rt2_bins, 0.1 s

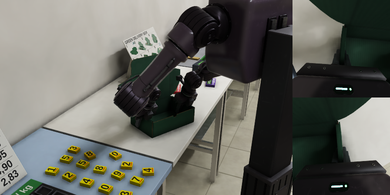R 466 -103 23, 41 -2 -91, -4 -100 0, 9. L 475 142 28, 42 -1 -91, -3 -100 0, 9. Base. Camera -627 982 783, 71 -57 -41, -62 -78 0

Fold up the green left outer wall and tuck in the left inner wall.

0 128 128 128 128 128 128 255 128 128 125 128 128 128 236 128 128 128
